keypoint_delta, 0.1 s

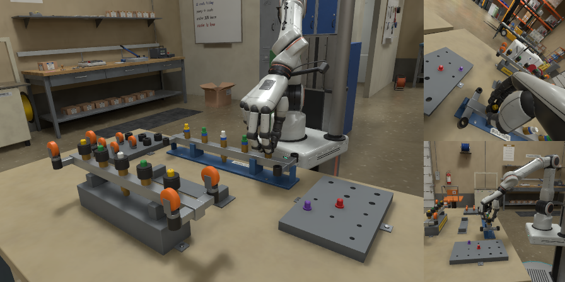R 149 298 794, 1 100 0, -69 0 -72, 21, tips 21 46 176, 34 88 178, 8 89 177, -15 60 80, -31 59 73. Base. Camera 402, -2 33 94, 100 5 0

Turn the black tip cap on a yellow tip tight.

R500500499493500485505500517t504526490i498486496m500487495r500500500l501500500 B500500500
